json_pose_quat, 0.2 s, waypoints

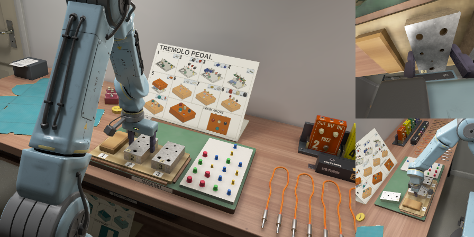R 485 85 921, 1 -1 -100, -1 -100 1, 61. Base. Camera -200 -325 1441, 82 32 -47, 39 -92 6
{"arm": {"position": [0.485, 0.085, 0.921], "rotation": [0.005, 1.000, -0.003, 0.003], "gripper": 0.061}, "base": [0.000, 0.000, 0.000]}

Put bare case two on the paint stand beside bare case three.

{"arm": {"rotation": [-0.003, 1.000, -0.004, 0.000], "gripper": 0.068}}
